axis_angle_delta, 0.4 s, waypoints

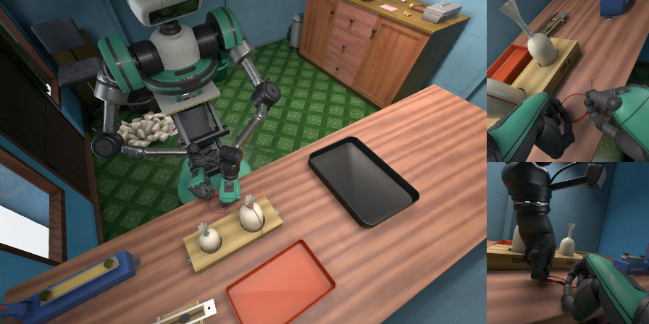R 489 -114 15, 73 12 -67, 62 -53 58, 0, tips 18 39 107, 19 50 108, 7 45 63, -10 43 56, -22 42 51. L 510 -66 16, -31 2 -95, -83 48 28, 0, tips 18 -40 107, 19 -51 108, 7 -44 68, -10 -40 60, -21 -40 55. Base. Camera 931 -163 796, -55 25 -80, 48 88 -5

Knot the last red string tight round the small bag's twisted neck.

right position: 0.0 0.0 0.0; rotation: 0.09 -0.81 0.58 0.1; thumb: 0.1 0.8 -0.4; index: 0.2 -0.8 -0.6; middle: 0.0 0.0 0.0; ring: 0.0 0.0 0.0; little: 0.1 -0.1 0.1
left position: -0.2 -0.2 0.9; rotation: -0.75 -0.30 0.59 16.7; thumb: 0.1 -1.0 -0.6; index: 0.2 0.9 -0.6; middle: 0.0 0.0 -0.4; ring: 0.0 -0.1 -0.3; little: 0.0 -0.1 -0.3
base: 0.0 0.0 0.0
